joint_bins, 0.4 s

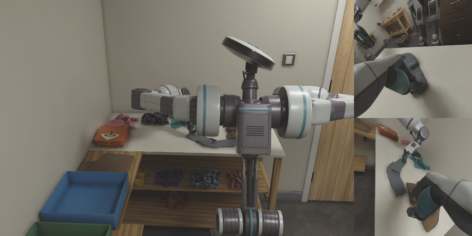R joints 104 64 -88 131 67 -51 21, 569 -133 945, 0 0 -100, 63 78 0, 32, tips 21 32 153, 30 84 154, 6 84 154. L joints 104 48 -93 82 118 -84 -103, 691 269 839, 2 3 -100, 66 75 4, 0, tips 20 -52 153, 31 -62 155, 5 -63 154. Torso joints 448. Base. Camera -1296 239 1815, 91 6 -41, 6 -100 0

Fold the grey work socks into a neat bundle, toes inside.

128 128 128 128 128 128 128 69 128 128 128 128 128 128 128 128 128 141 137 123 160 112 139 160 0 128 128 128 128 128 128 128 128 128 128 128 128 128
